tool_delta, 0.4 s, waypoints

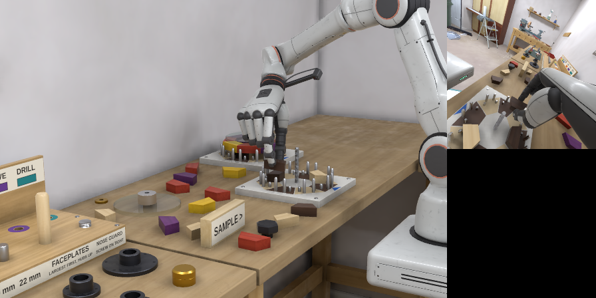R 125 413 1685, 10 97 -24, -47 -17 -87, 12, tips 21 44 176, 22 90 178, 9 64 89, -14 60 80, -31 59 73. Base. Camera 503, 0 22 97, 100 1 0

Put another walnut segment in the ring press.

R522498521499502498488t502514496i501487496m500499500r500500500l501500500
